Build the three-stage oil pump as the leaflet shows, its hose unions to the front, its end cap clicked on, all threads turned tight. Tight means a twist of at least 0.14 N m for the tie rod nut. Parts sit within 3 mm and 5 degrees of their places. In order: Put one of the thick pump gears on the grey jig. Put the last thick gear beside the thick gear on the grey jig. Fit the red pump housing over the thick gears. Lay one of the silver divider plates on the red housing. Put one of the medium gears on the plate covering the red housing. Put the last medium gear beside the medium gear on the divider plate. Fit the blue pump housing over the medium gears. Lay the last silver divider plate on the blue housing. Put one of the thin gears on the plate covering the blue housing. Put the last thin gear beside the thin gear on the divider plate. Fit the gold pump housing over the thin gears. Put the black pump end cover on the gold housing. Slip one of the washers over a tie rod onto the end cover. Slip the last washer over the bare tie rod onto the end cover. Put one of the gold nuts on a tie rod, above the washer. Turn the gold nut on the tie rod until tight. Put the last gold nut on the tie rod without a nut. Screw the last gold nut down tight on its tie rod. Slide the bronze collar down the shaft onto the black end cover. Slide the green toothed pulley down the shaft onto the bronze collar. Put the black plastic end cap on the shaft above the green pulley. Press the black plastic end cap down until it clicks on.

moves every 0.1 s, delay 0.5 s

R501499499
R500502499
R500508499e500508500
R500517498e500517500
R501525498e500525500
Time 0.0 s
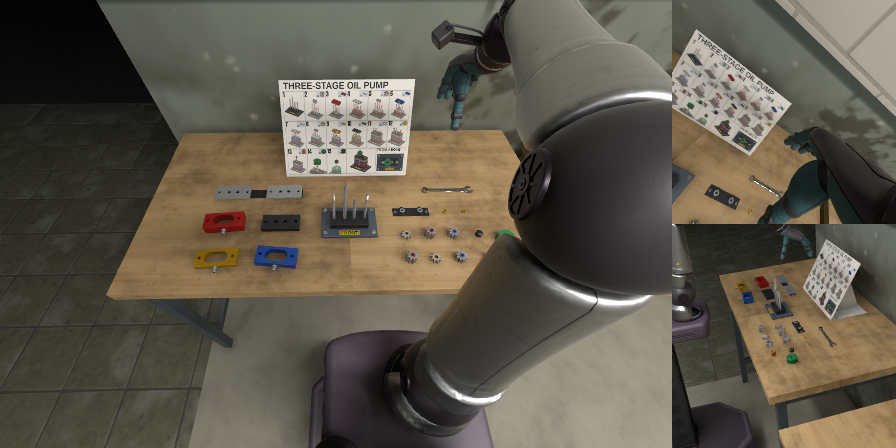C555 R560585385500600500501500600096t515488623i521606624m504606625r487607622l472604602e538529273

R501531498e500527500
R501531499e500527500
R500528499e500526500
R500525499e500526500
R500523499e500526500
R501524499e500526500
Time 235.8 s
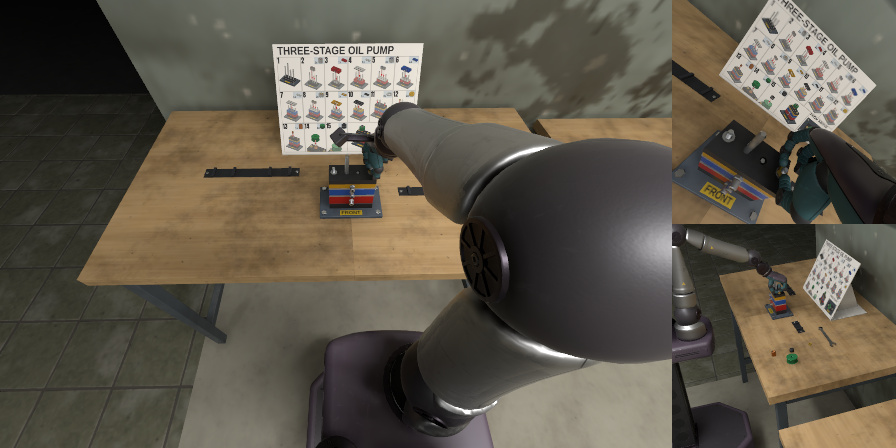C555 R526622373500600500498500600001t516535607i521557608m507545569r490542562l478540556e532531266

Rt501497499i499505499
Rt499498500i502504500
Rt494499500i505501500
Rt490501500i509498500
Rt490502500i509496500
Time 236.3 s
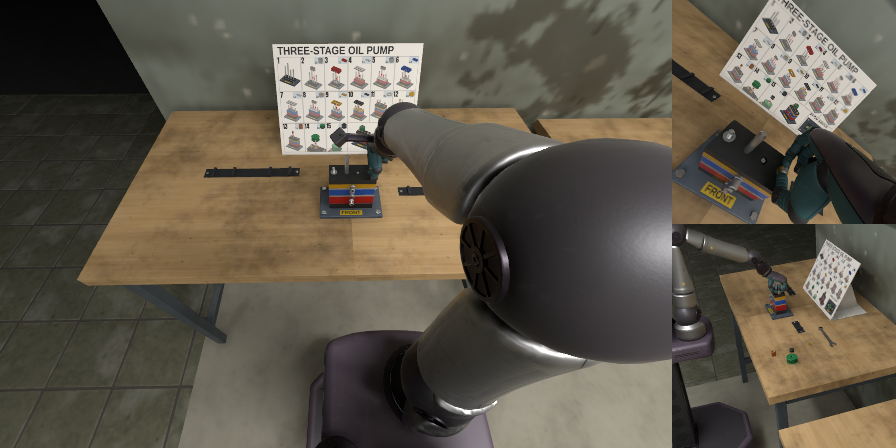C555 R525622373500600500498500600003t519533606i518559607m507545569r490542562l478540556e532531266

Rt494503500i504495499
Rt500506500i499493499
Rt505509498i495492497
Rt506509497i495492497
Rt507506498
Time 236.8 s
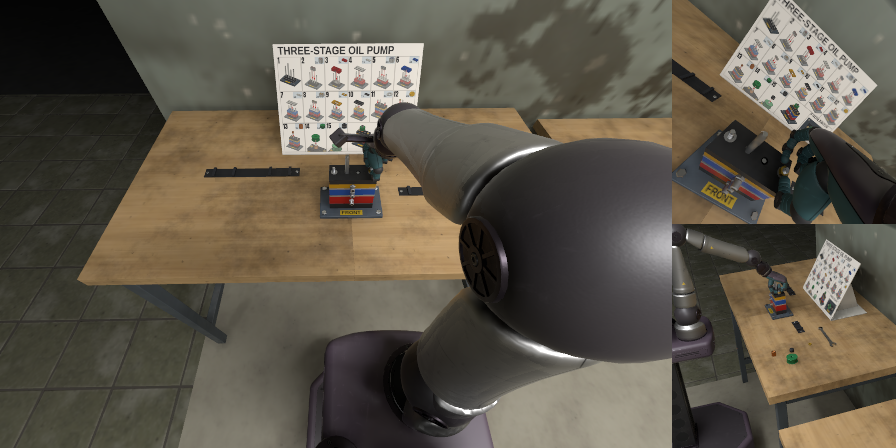C555 R526622373500600500498500600005t510532606i527560607m507545569r490542562l478540556e532531266

Rt507506497i497494497
Ri496494496
R500501499t507507496
Ri496494496
Rt507507496i497494496
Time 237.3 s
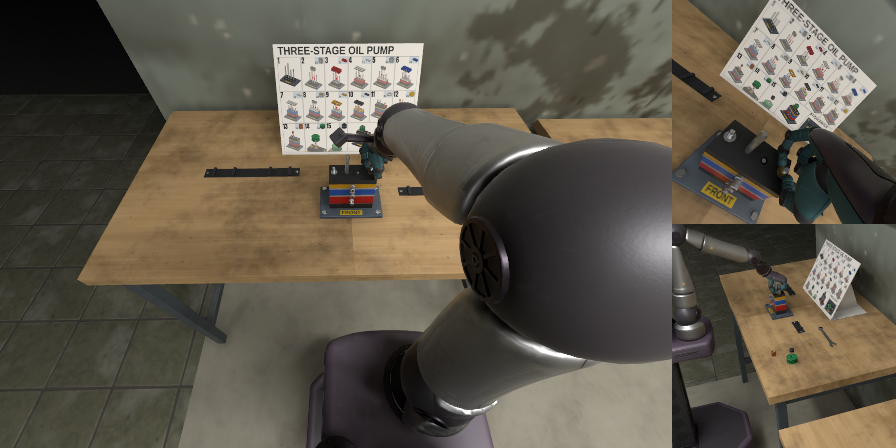C555 R526622373500600500498500600000t510536607i526556608m507545569r490542562l478540556e532531266

Ri497494496
Rt505508496
hold
Rt502499499i499502499
Rt502498499i499505499
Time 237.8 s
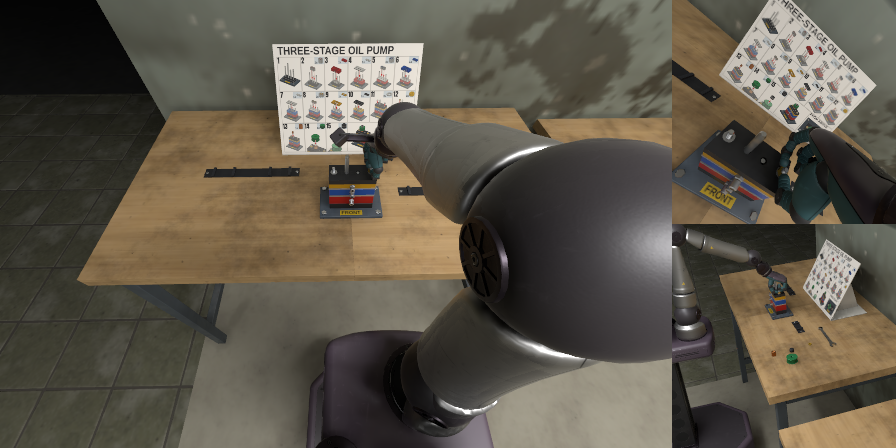C555 R526622373500600500498500600001t516535607i522557608m507545569r490542562l478540556e532531266

Rt500497500i500504500
Rt496498500i504503500
Rt491500500i508499500
Rt490502500i510497500
Rt492503500i506496500
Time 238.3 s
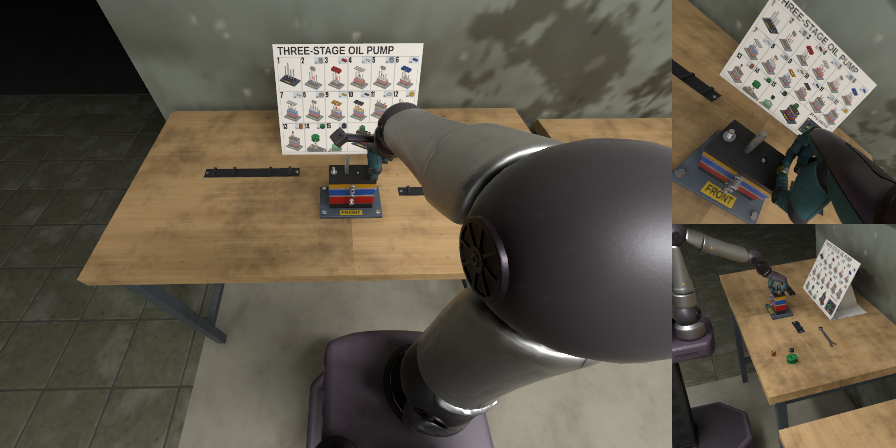C555 R525622373500600500498500600005t520533606i518561607m507545569r490542562l478540556e532531266

Rt498504499i501494499
Rt503507499i496492498
Rt506509498i495491497
Rt507507499
Rt507506498
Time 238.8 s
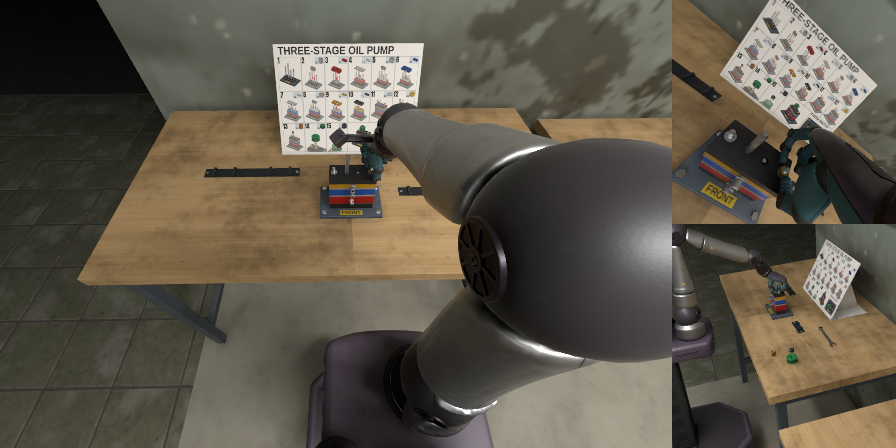C555 R526622373500600500498500600004t509533606i528560607m507545569r490542562l478540556e532531266

Rt507506497i496494496
Rt507506496i495494496
Rt507507496i495494496
Ri496494496
Rt505508496i497494496
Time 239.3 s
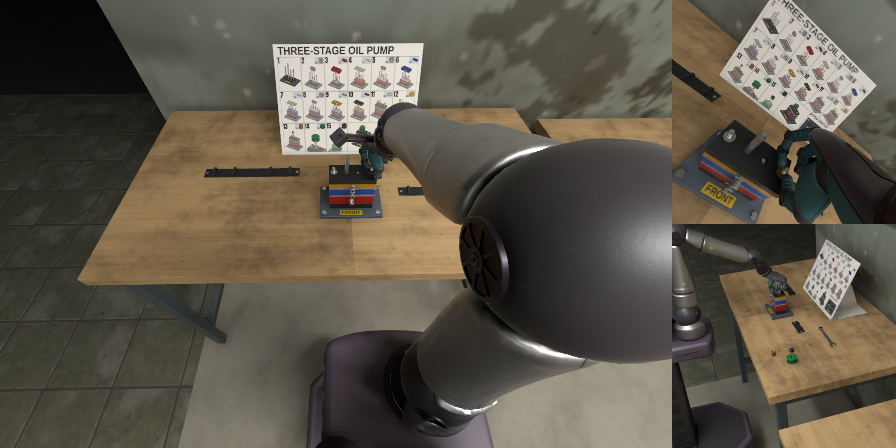C555 R526622373500600500498500600000t511536607i526555608m507545569r490542562l478540556e532531266

Rt505508496
hold
Rt502499499i499501499
Rt502498499i499504499
Rt502497499i500505499
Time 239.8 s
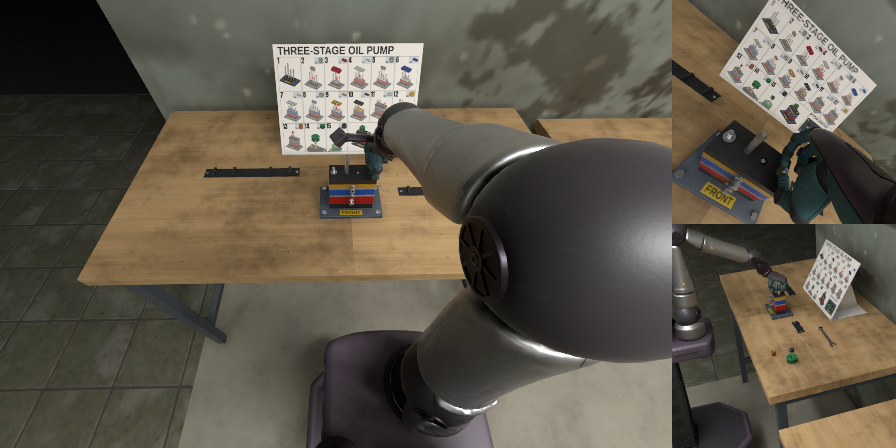C555 R526622373500600500498500600002t516534607i520557608m507545569r490542562l478540556e532531266

Rt498498500i502503500
Rt493500500i506500500
Rt489501500i509497500
Rt490502500i508497500
Rt496503500i504495500
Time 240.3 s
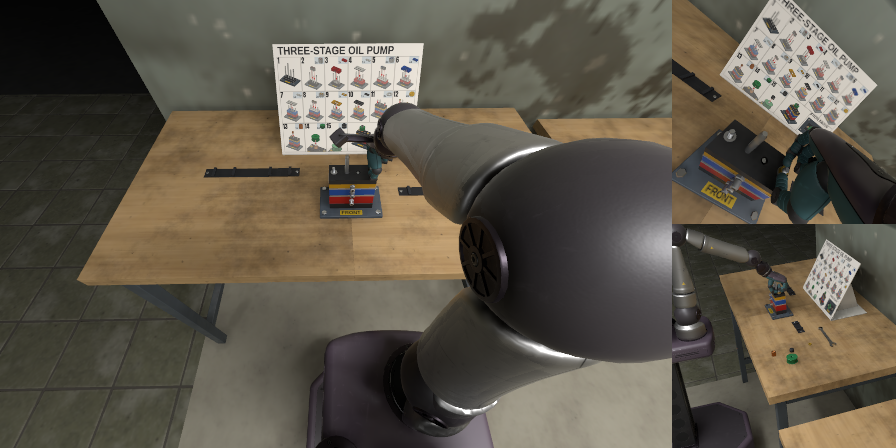C555 R525622373500600500498500600005t520533606i518561607m507545569r490542562l478540556e532531266

Rt502506499i499493498
Rt506509498i495491497
Rt507507498i495493497
hold
hold
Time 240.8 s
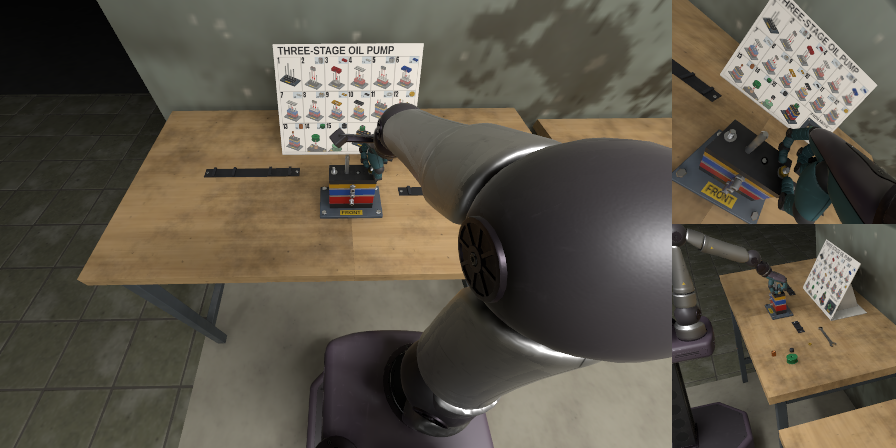C555 R526622373500600500498500600003t508534606i528559607m507545569r490542562l478540556e532531266

Rt506507497
Rt506507496i496494496
Rt506507496i495494496
Rt506507496
Rt505508496
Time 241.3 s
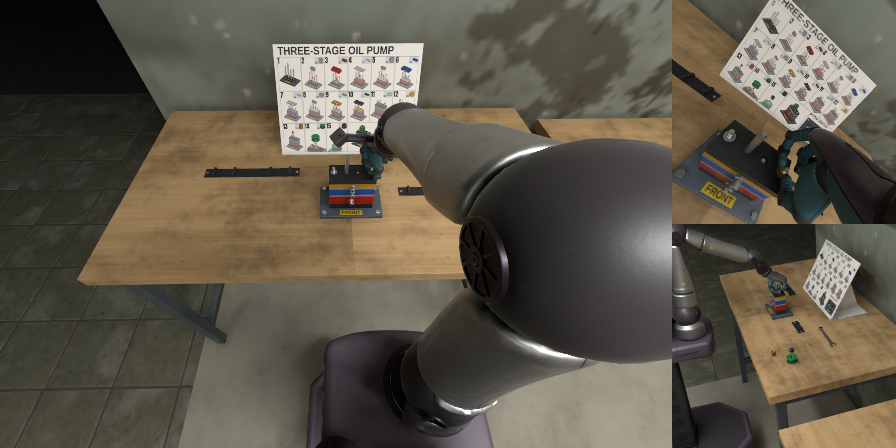C555 R526622373500600500498500600000t512535607i525556608m507545569r490542562l478540556e532531266

Rt505508496i499493496
Rt503500500i499500500
Rt503499499i499503499
Rt502498499i499505499
Rt499498500i500504500
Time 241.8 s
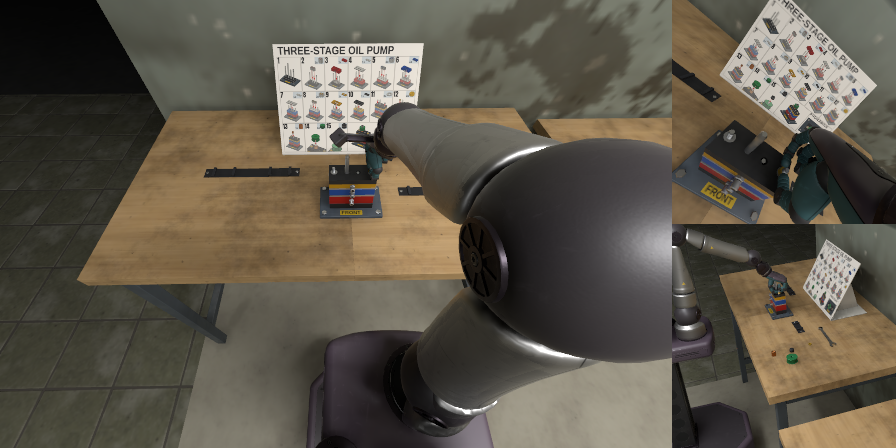C555 R526622373500600500498500600002t517534607i520558608m507545569r490542562l478540556e532531266

Rt495499500i505502500
Rt491500500i509498500
Rt489502500i509496500
Rt493502500i505496500
Rt499505499i500494499
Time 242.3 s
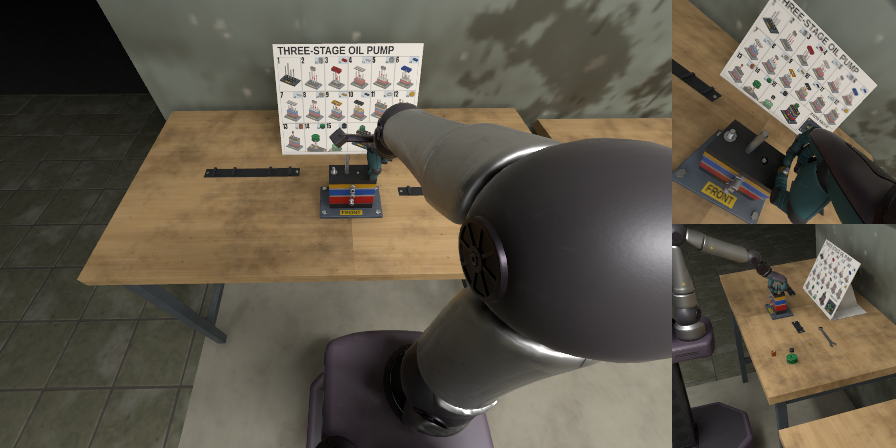C555 R525622373500600500498500600006t520532606i518562607m507545569r490542562l478540556e532531266

Rt504508498i496492497
Rt506509498i495491497
Rt506507498
Rt507506498i496494497
Rt507506497
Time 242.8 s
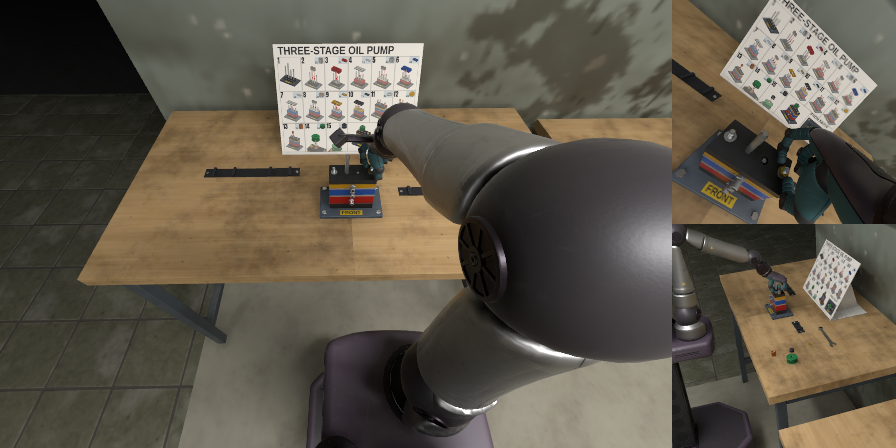C555 R526622373500600500498500600002t509535606i528558607m507545569r490542562l478540556e532531266

Rt507507496i496494496
R500501499t507507496i496494496
Ri496494496
Rt506508496
Rt505508496i498493496
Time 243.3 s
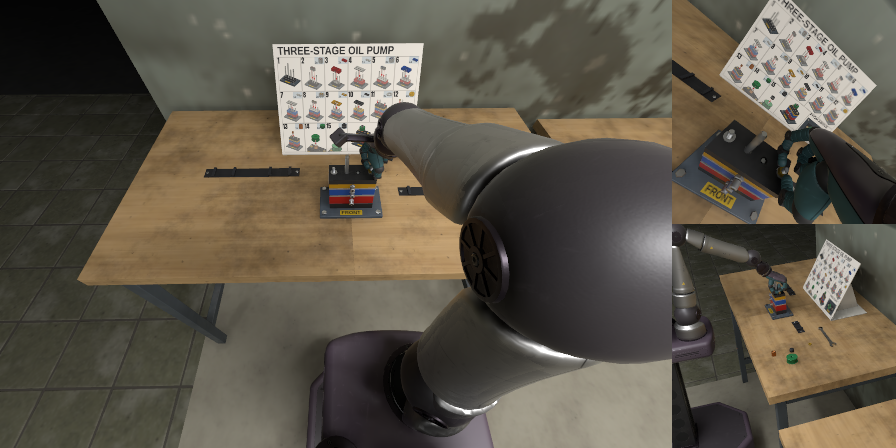C555 R526622373500600500498500600000t512535607i525556608m507545569r490542562l478540556e532531266

Ri499493496
Rt502499499i498502499
Rt502498499i499505499
Rt501497499
Rt497498500i503503500
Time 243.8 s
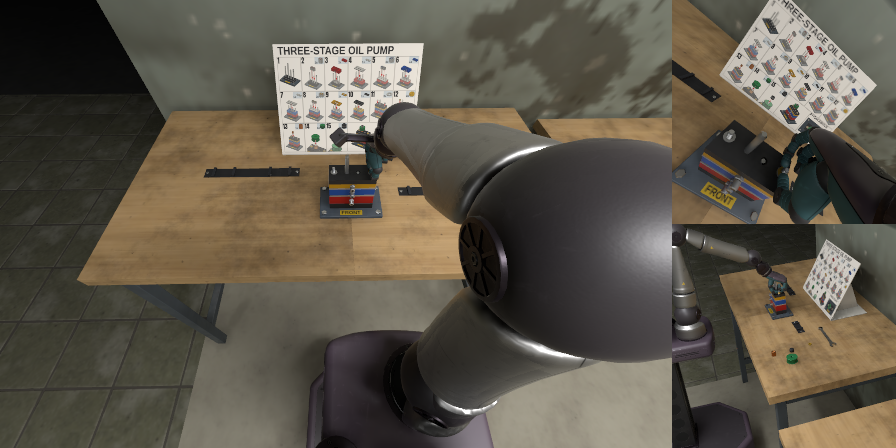C555 R526622373500600500498500600002t517534607i520557608m507545569r490542562l478540556e532531266

Rt492500500i507500500
Rt490502500i510497500
Rt491503500i507496500
Rt497504500i503495499
Rt502507499i497492498
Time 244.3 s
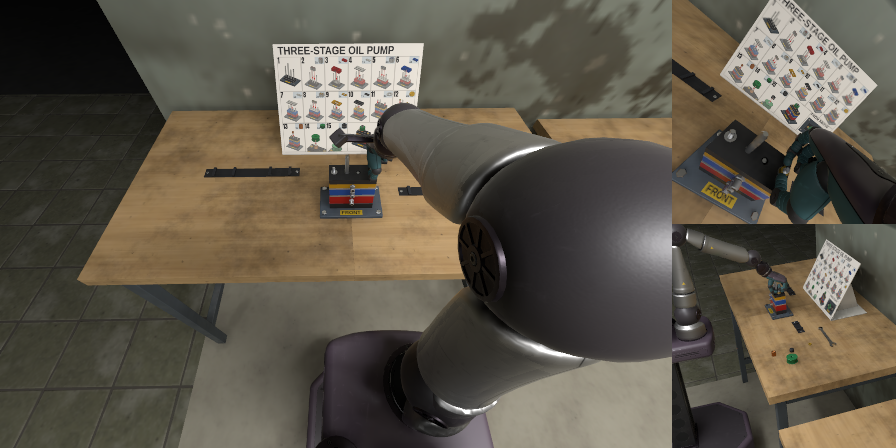C555 R525622373500600500498500600007t519532606i519562607m507545569r490542562l478540556e532531266

Rt506509498i495491497
Rt507507498
hold
Rt507506497i496494497
Rt507506496
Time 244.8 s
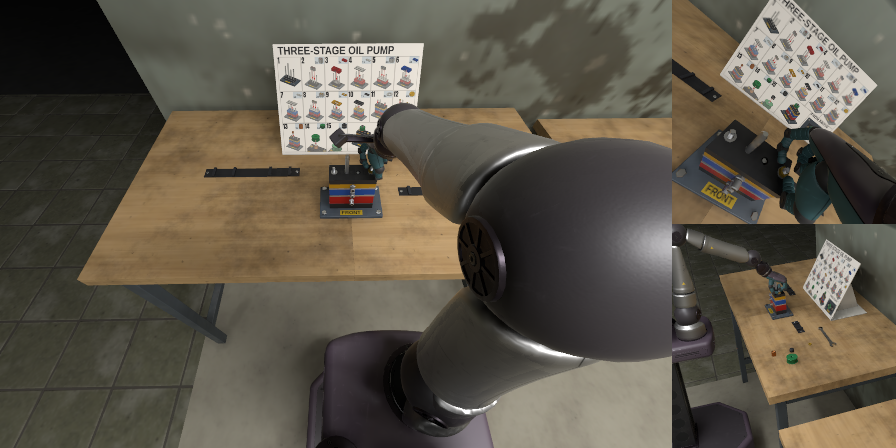C555 R526622373500600500498500600000t509536606i527555606m507545569r490542562l478540556e532531266

Rt507507496i495494496
Rt507507496i496494496
Ri496494496
Rt506508496
Rt505508496
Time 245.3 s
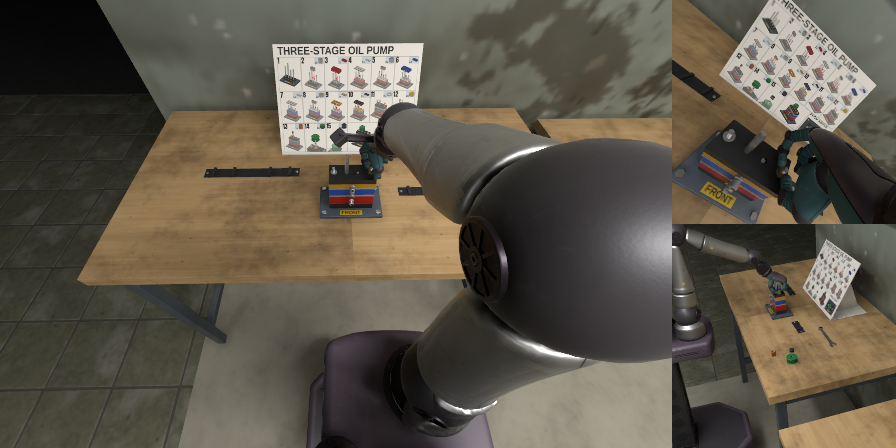C555 R526622373500600500498500600000t512535607i525556608m507545569r490542562l478540556e532531266

Rt503499499i499501499
Rt502498499i499503499
Rt501497499i499505499
Rt498498500i501504500
Rt494499500i505501500
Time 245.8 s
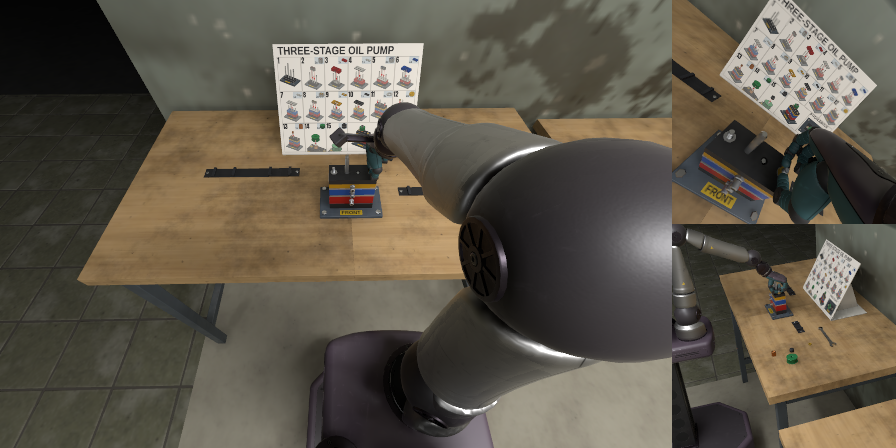C555 R526622373500600500498500600002t518534607i519558608m507545569r490542562l478540556e532531266

Rt490501500i509498500
Rt490502500i509496500
Rt495503500i505495500
Rt500506500i499493499
R501500499t505509498i495491497
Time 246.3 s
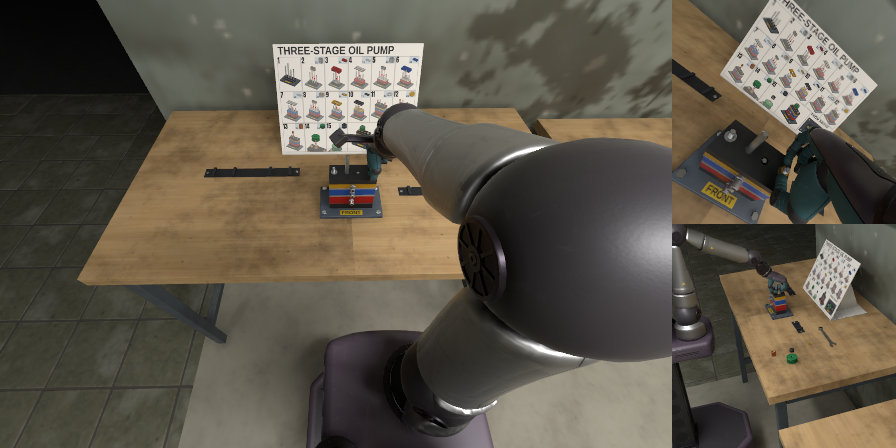C555 R525622373500600500498500600007t517532606i520562607m507545569r490542562l478540556e532531266

Rt506509498i495492497
Rt506507497
Rt507506497i496495497
hold
Rt507506496i496495496
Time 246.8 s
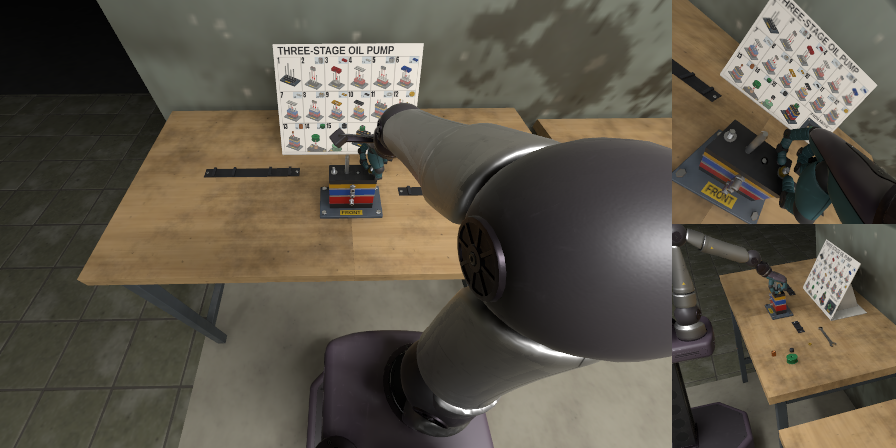C555 R526622373500600500498500600000t509536606i527555607m507545569r490542562l478540556e532531266

Rt507507496i496494496
Rt507507496i496494496
Rt506507496
Ri498494496
hold
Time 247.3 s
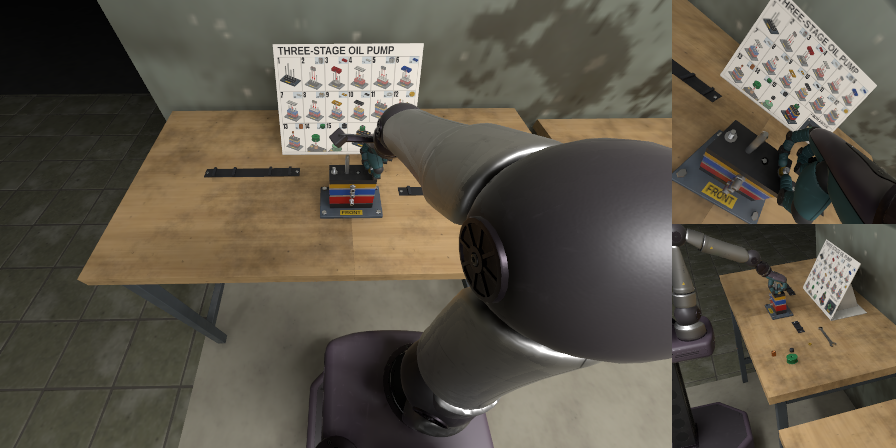C555 R525622373500600500498500600000t513535607i524556608m507545569r490542562l478540556e532531266

Rt500498500i498503500
Rt500497500i499506500
Rt499497500i500505500
Rt496498500i504503500
Rt491500500i508499500
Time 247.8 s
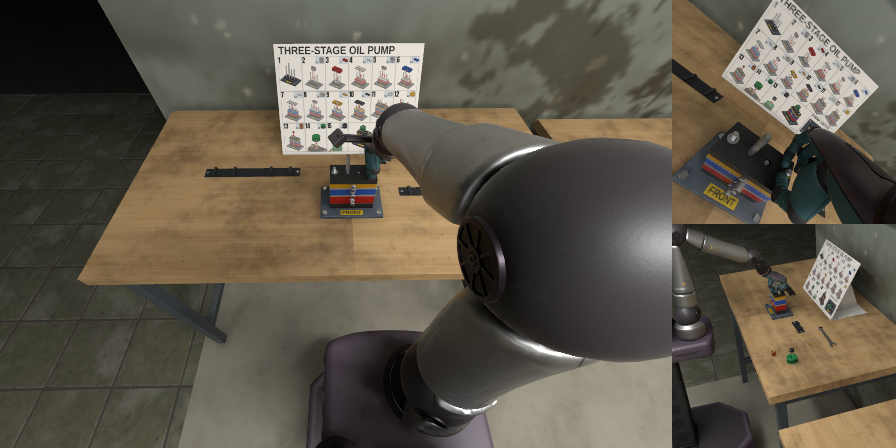C555 R525622373500600500498500600001t520535606i519557608m507545569r490542562l478540556e532531266

Rt489501501i509497500
Rt492503500i506496499
Rt498505500i501494499
Rt504508498i497492498
Rt506509497i495491497
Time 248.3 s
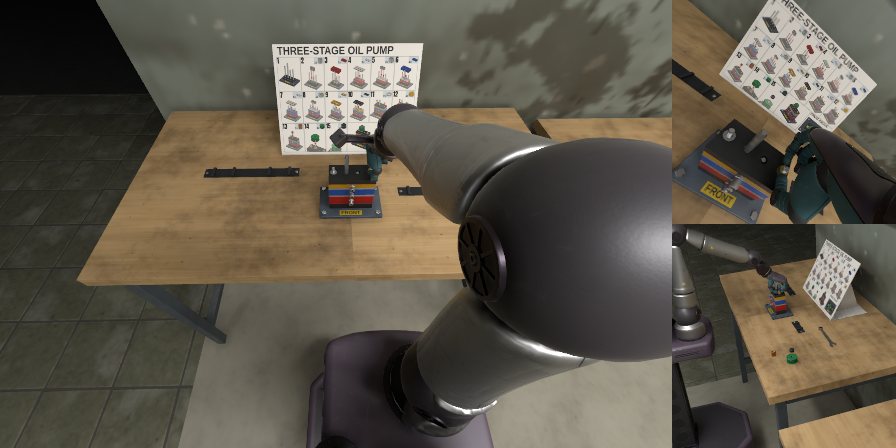C555 R525622373500600500498500600006t516532606i522562608m507545569r490542562l478540556e532531266

Rt506506498
hold
Rt507506497i496495496
hold
Rt508506496i495495496
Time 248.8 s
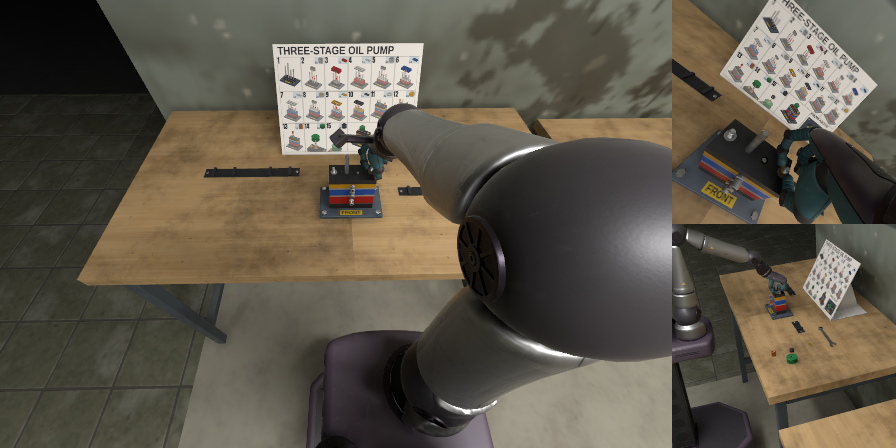C555 R526622373500600500498500600000t510536606i527555607m507545569r490542562l478540556e532531266

Rt509506496
Rt509507496i496494496
hold
Rt506508496
Rt504499499i499500499
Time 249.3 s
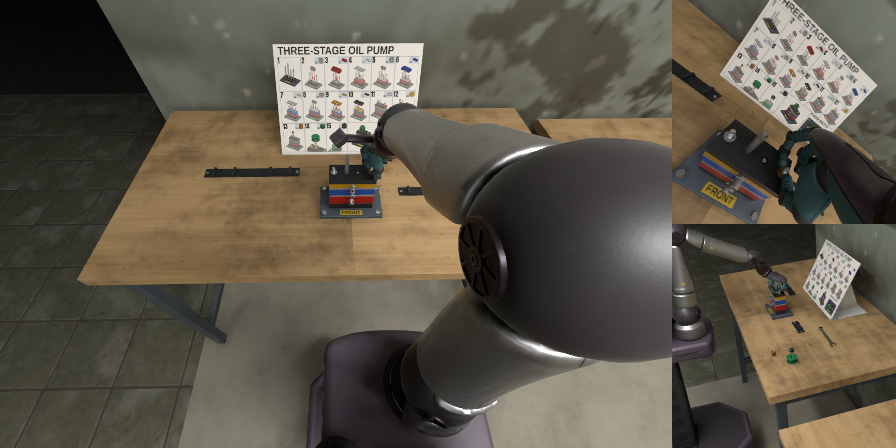C555 R525622373500600500498500600000t511536607i524557608m507545569r490542562l478540556e532531266

Rt503498499i499503499
Rt502498500i499504499
Rt498498500i502503500
Rt493500500i506500500
Rt490501500i510497500
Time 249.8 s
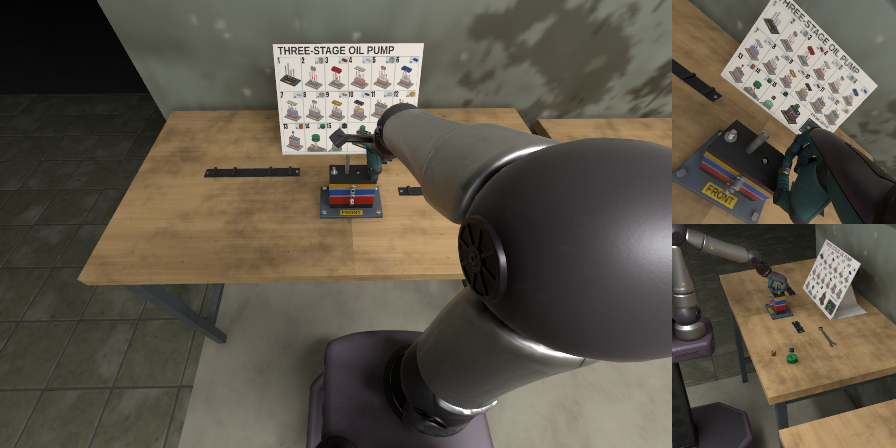C555 R525622373500600500498500600003t519534606i518559608m507545569r490542562l478540556e532531266

Rt490502500
Rt495503500i503495499
Rt501506499i498493498
Rt506509498i496491497
Rt507507499i496493498
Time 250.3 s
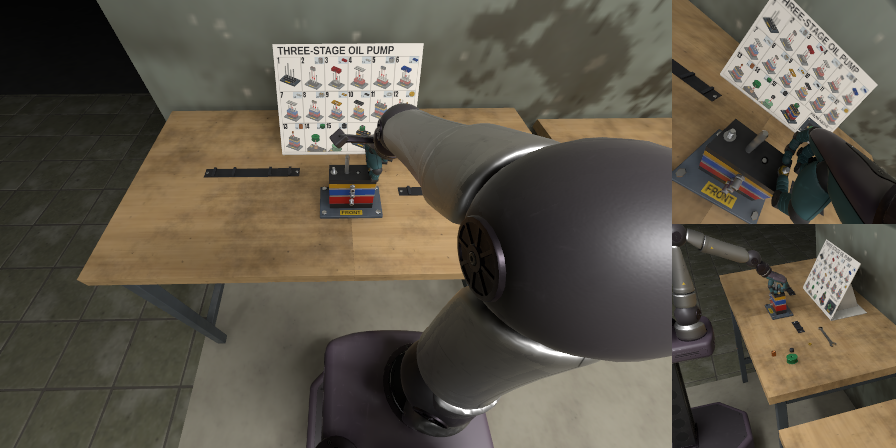C555 R526622373500600500498500600006t513532606i524561607m507545569r490542562l478540556e532531266

Rt506506498
Rt506506497i496494497
R500500499i496494496
Rt507506496i496494496
Rt507506496i495494496
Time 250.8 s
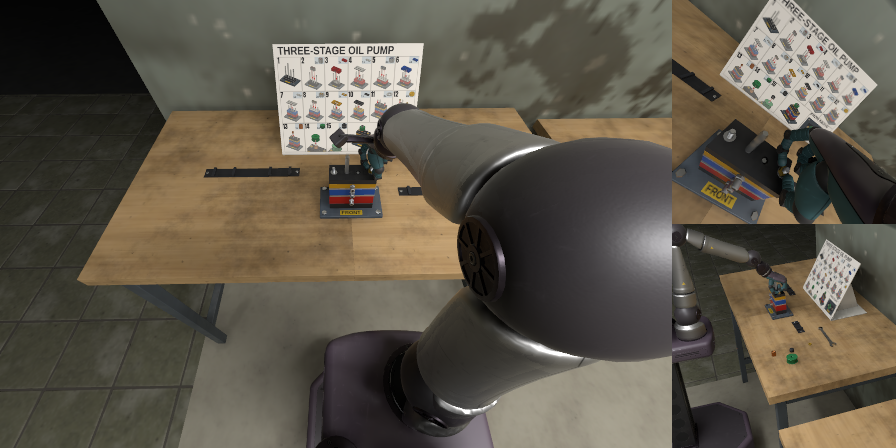C555 R526622373500600500498500600000t510536607i527555607m507545569r490542562l478540556e532531266

Rt508507496
hold
hold
Rt504499500i498500499
Ri498502499
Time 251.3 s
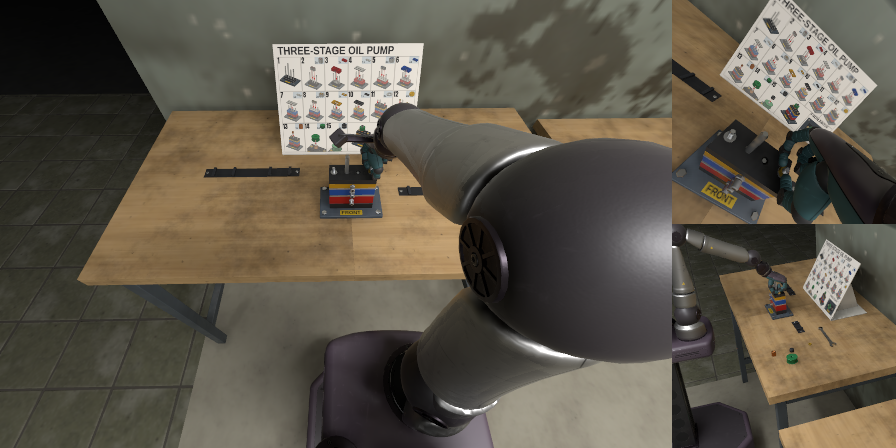C555 R525622373500600500498500600001t514535606i523557608m507545569r490542562l478540556e532531266

Rt503497500i498504499
Rt499498500i500503499
R501499500t495499500i505502500
Rt491501500i509499500
Rt489502500i509497500
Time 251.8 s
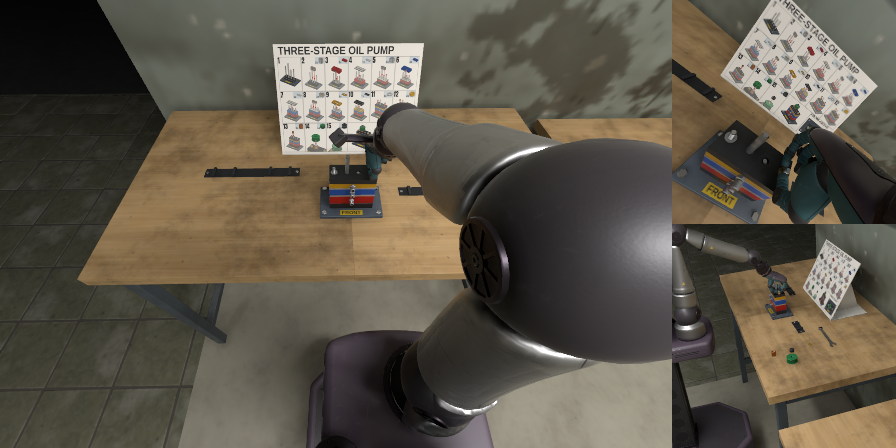C555 R525622373500600500498500600003t519534606i518559608m507545569r490542562l478540556e532531266

R501499499t493503500i505496500
Rt499505499i500494498
Rt505508498i496491497
Rt506509498i495491497
Rt506506498i496494498
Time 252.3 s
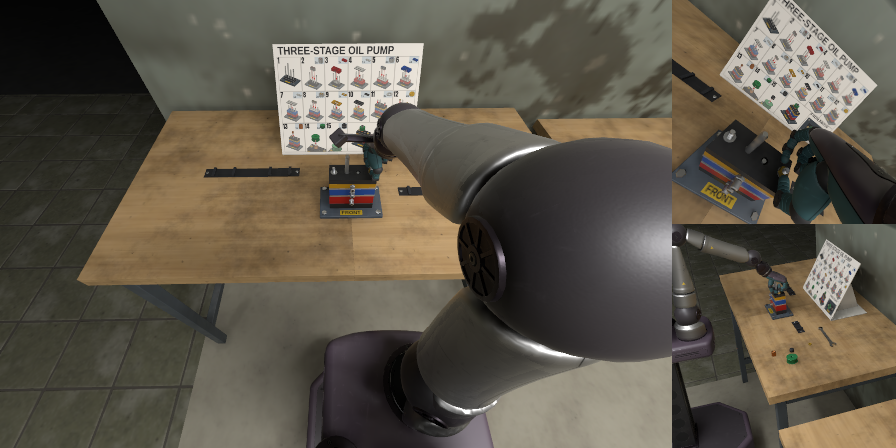C555 R525622373500600500498500600005t511533606i526561608m507545569r490542562l478540556e532531266

Rt506506497
Rt507506497
Ri496494496
Rt507506496
Rt507506496i495494496
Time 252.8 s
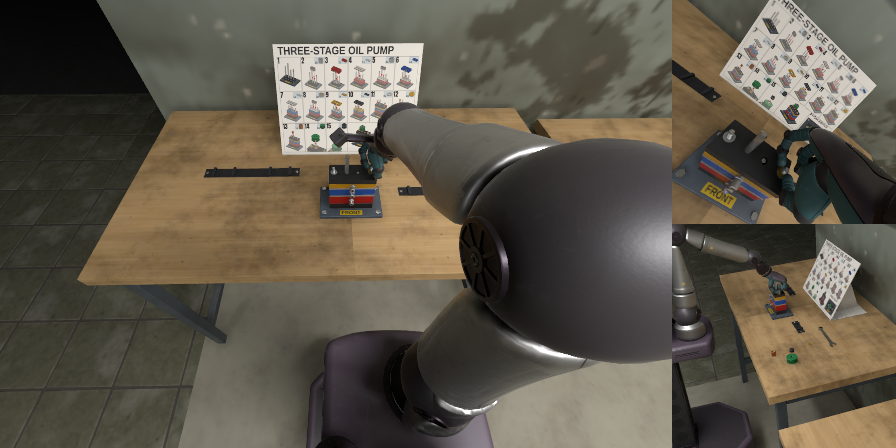C555 R526622373500600500498500600000t510536607i526555608m507545569r490542562l478540556e532531266

Rt508507496
hold
Ri500493496
Rt503499500i499501499
Rt503498499i500504499
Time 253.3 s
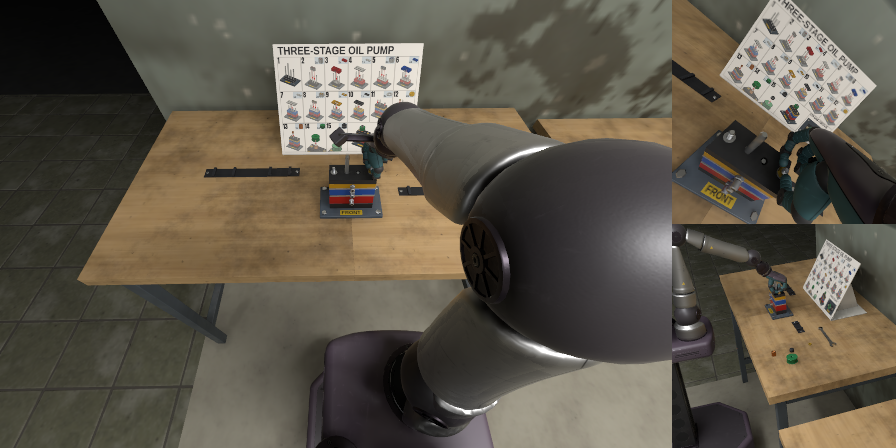C555 R525622373500600500498500600001t513535607i522557608m507545569r490542562l478540556e532531266

Rt502497500
Rt498498500i504503500
Rt493500500i507500500
Rt490502500i509497500
Rt492503500i506496500
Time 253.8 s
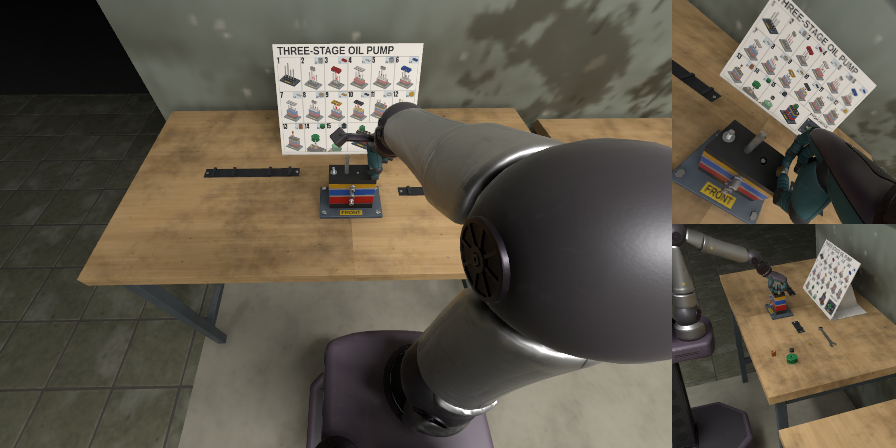C555 R525622373500600500498500600003t518533606i518559608m507545569r490542562l478540556e532531266

Rt497504500i502495499
R501499499t502507499i497493498
Rt506509498i495491497
Rt507507498
hold
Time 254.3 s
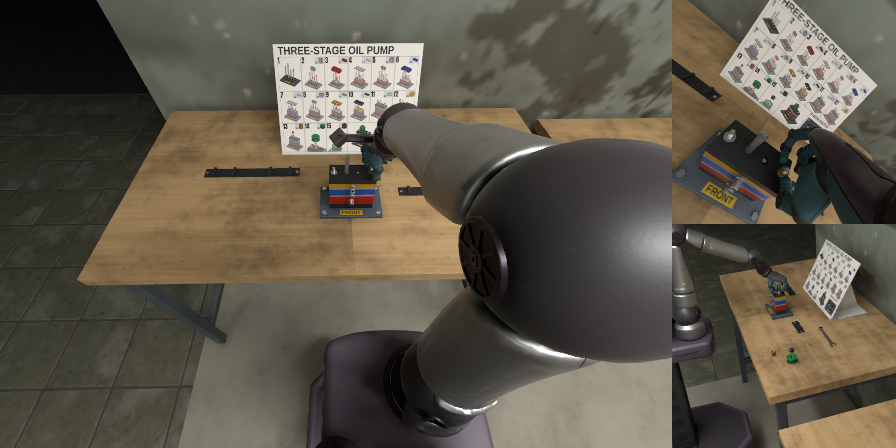C555 R525622373500600500498500600004t509533606i528559608m507545569r490542562l478540556e532531266

hold
Rt505506497i496494496
hold
hold
Rt505506497i497494496
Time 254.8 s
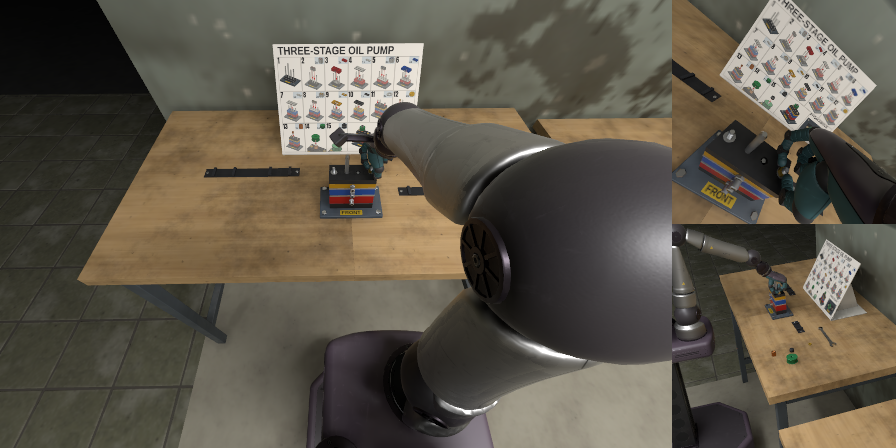C555 R526622373500600500498500600000t511536607i526555608m507545569r490542562l478540556e533531266

hold
hold
Rt503507496
Rt501503498i500498498
Rt499499499i502503499
R501500499t499497499i503504499
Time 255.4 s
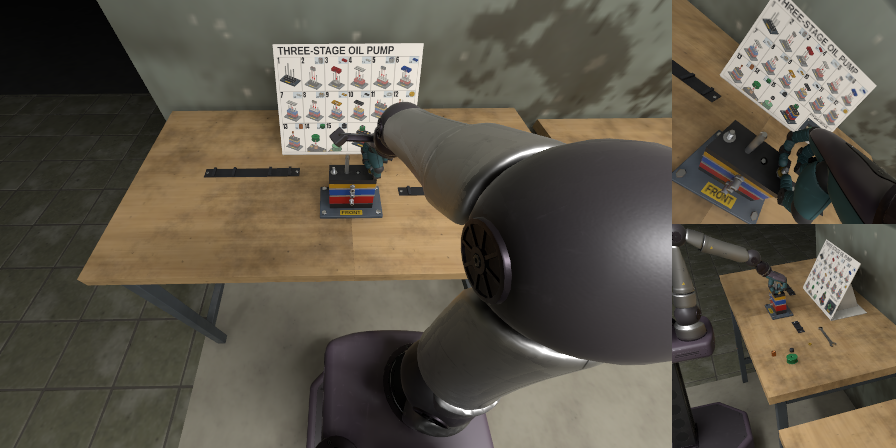C555 R526622373500600500498500600000t512536607i524556608m507545569r490542562l478540556e533531266

Rt500497500i500504500
Rt503497500i497504500
Rt506498500i494503500
Rt506499500i494502500
Rt499500500i500500501m500500501
Rt500499501i498501501m500499504r500499503l501499502
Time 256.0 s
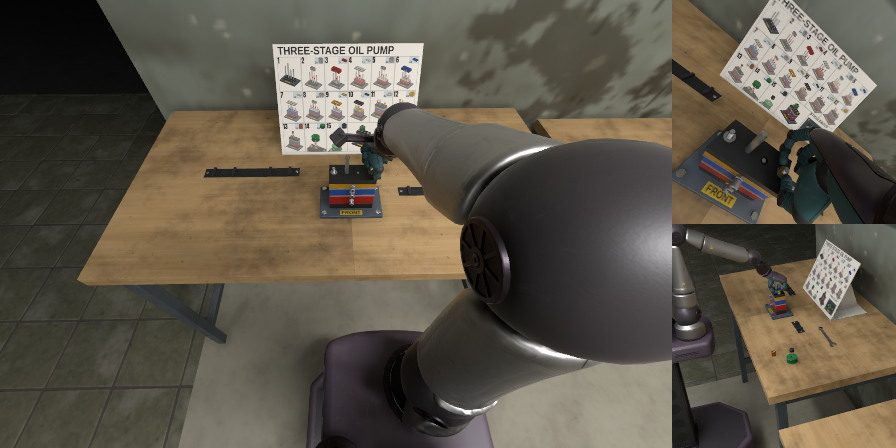C555 R526622373500600500498500600004t512533606i526560607m507545569r490542562l478540556e532531266

Rt500498500m500499505r500498504l501499503
Rt502495500i498504500l501499503
Rt501496500i498503500r500500502l500500502
hold
Rl500500501
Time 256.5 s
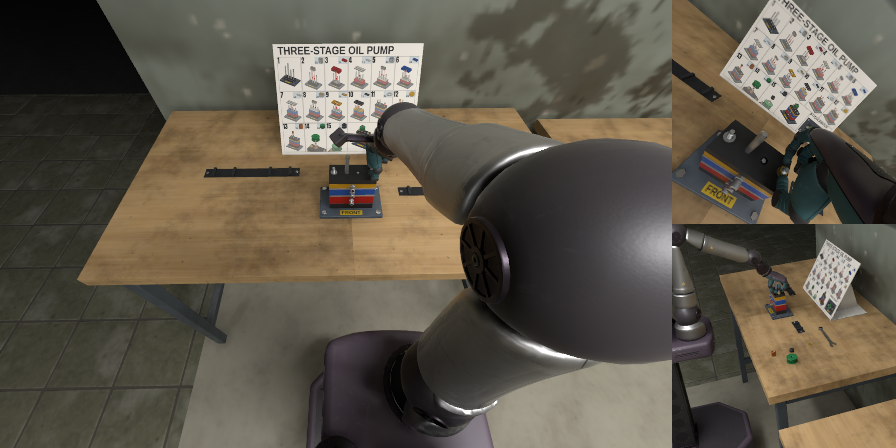C555 R526622373500600500498500600007t515532606i521563608m507545570r490541562l478540556e532531266

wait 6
R500500499503494501500t500501499i500498499
R500500499505487501500t500504499i501496498m500500499r500500498l500500499
R501500499505482501500t500501500i500499500m499500500r500500499l501500500
R502500500503481500500t500503499i500497499m500500499r500500499l500500499
R501500500501480500500t500501501i500499501m500500501r500500501l500500501
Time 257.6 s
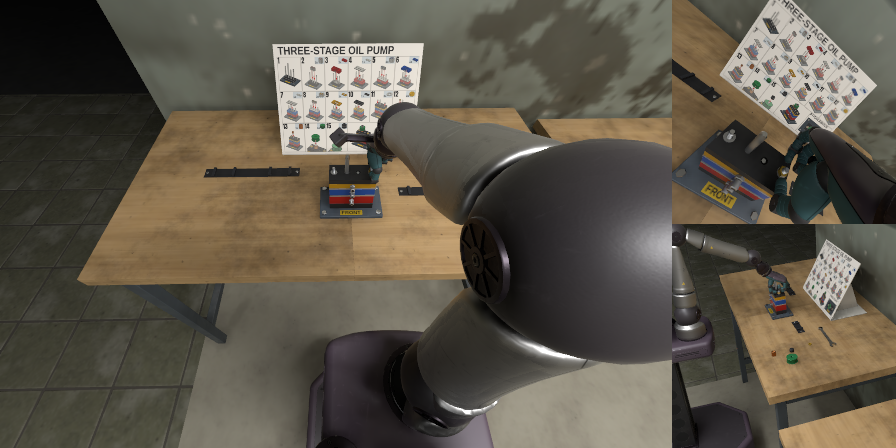C555 R526622373500600500498500600013t517527606i517566608m507544574r490540566l479539560e532531266

R501499500501480500500t500501500i500498500m500499500l500499500
R501499499500480500500t500499501i500501501m500500501l500500501
R501499499500480500500t500500501i500501500
R500499500500480500500t500500501
R500499500501480501500t500501500
